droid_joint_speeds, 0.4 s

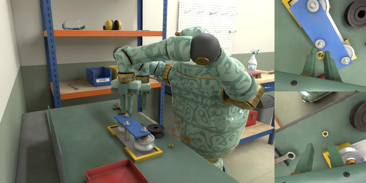R joints 129 37 -97 132 -98 99 -106, 351 -119 115, -1 1 -100, 22 98 0, 29. L joints 139 8 -114 85 157 -94 137, 498 12 161, 0 0 -100, -69 72 0, 16. Torso joints 234. Base. Camera 822 716 446, -45 -85 -26, -88 47 0

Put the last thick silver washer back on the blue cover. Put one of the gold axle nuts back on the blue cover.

[0.00, 0.00, 0.00, 0.00, 0.00, 0.00, 0.00, 0.74, -0.10, 0.00, -0.03, 0.10, -0.17, 0.16, 0.01, 1.00, 0.000, 0.000, 0.000, 0.000]
